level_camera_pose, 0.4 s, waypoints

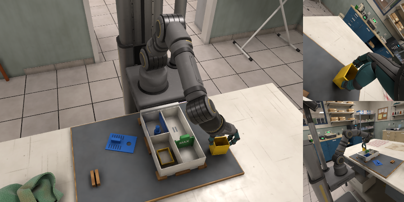R 235 662 452, 0 100 0, 99 0 16, 46, tips 14 6 104, 18 65 106, 3 65 106. Base. Camera 1592, 0 72 69, 100 -1 0
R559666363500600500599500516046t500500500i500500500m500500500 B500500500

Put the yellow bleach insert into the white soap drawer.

R556651363500600500599500489033t500507500i500495499m500497499 B499500500
